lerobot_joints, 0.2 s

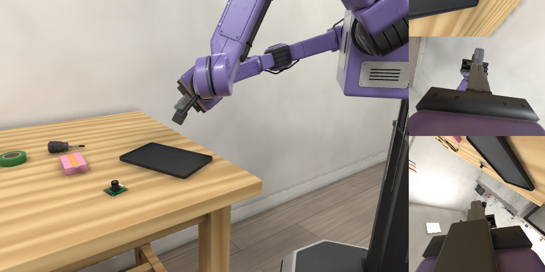R joints 72 -6 89 54 -13 -28 47, 542 282 129, 6 98 -17, -65 -9 -75, 0. L joints 144 20 -29 113 -122 86 -53, 507 298 156, 55 -75 -37, 65 10 76, 0. Torso joints 703. Camera 220 990 309, 32 -89 -33, -94 -34 0
{"right_j1.pos": 71.9, "right_j2.pos": -6.1, "right_j3.pos": 89.0, "right_j4.pos": 54.0, "right_j5.pos": -12.8, "right_j6.pos": -28.2, "right_j7.pos": 47.1, "right_grip.pos": 0, "left_j1.pos": 143.5, "left_j2.pos": 20.2, "left_j3.pos": -28.6, "left_j4.pos": 113.5, "left_j5.pos": -121.7, "left_j6.pos": 86.0, "left_j7.pos": -52.5, "left_grip.pos": 0, "t1.pos": 703.0}

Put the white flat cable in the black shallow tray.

{"right_j1.pos": 71.8, "right_j2.pos": -6.3, "right_j3.pos": 89.1, "right_j4.pos": 53.9, "right_j5.pos": -12.8, "right_j6.pos": -28.3, "right_j7.pos": 47.0, "right_grip.pos": 23, "left_j1.pos": 143.5, "left_j2.pos": 20.2, "left_j3.pos": -28.6, "left_j4.pos": 113.5, "left_j5.pos": -121.7, "left_j6.pos": 86.0, "left_j7.pos": -52.5, "left_grip.pos": 1, "t1.pos": 703.0}
